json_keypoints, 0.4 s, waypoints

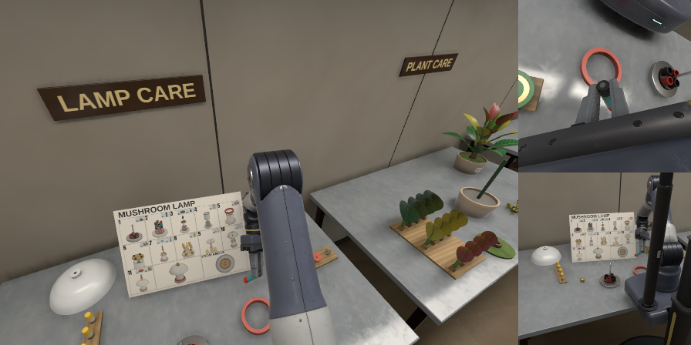R 393 -49 111, -66 25 -71, -34 75 57, 17. Base. Head -25 34. Camera 22 116 776, 75 -35 -56, -42 -91 0
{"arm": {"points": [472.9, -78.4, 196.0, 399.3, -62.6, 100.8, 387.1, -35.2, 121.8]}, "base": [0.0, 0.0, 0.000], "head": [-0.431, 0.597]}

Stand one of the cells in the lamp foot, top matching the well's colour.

{"arm": {"points": [453.1, -13.9, 190.0, 363.9, 3.6, 111.1, 361.4, 21.1, 120.4]}, "base": [0.1, -0.1, 0.000]}
